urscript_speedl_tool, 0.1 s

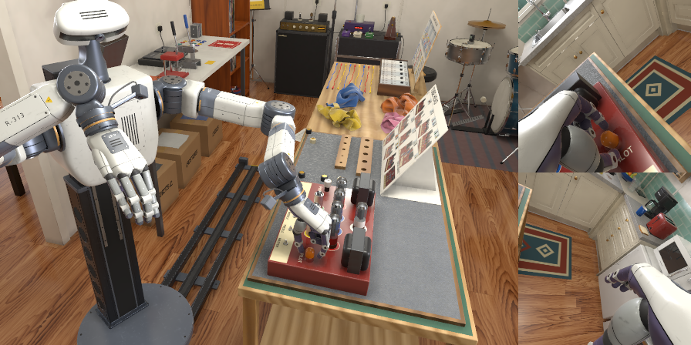R -226 452 651, 0 100 0, 70 0 -71, 96, tips 15 -12 123, 21 106 124, 4 106 125, -13 107 122, -28 104 102. L 140 698 791, -1 100 -4, -92 1 40, 18, tips 15 -24 124, 15 -70 126, 6 -43 74, -10 -40 66, -21 -39 59. Base. Camera 788, 1 51 86, 100 -2 0

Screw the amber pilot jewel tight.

speedl(in_tool([0.000, 0.000, 0.000, 0.00, 0.00, 0.00]), a=5) # right
rq_move(0) # right
set_thumb([0.000, 0.000, 0.000]) # right
set_index([0.000, 0.000, 0.000]) # right
set_middle([0.000, 0.000, 0.000]) # right
set_ring([0.000, 0.000, 0.000]) # right
set_little([0.000, 0.000, 0.000]) # right
speedl(in_tool([-0.003, -0.003, -0.001, 0.00, 0.00, -2.03]), a=5) # left
rq_move(208) # left
set_thumb([0.000, 0.000, 0.000]) # left
set_index([0.000, 0.000, 0.000]) # left
set_middle([0.000, 0.000, 0.000]) # left
set_ring([0.000, 0.000, 0.000]) # left
set_little([0.000, 0.000, 0.000]) # left
set_base([0.000, 0.000, 0.00])
